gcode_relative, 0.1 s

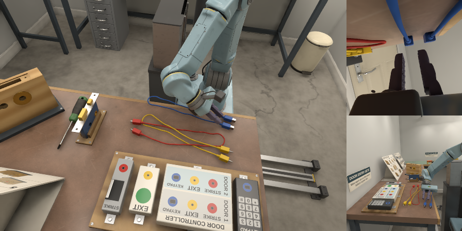R 47 -328 37, 79 -17 -59, 20 98 -1, 20. Base. Camera -69 -793 598, -4 63 -78, 99 14 6

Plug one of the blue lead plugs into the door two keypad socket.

G91 G1 X2.2 Y-0.1 Z-2.2
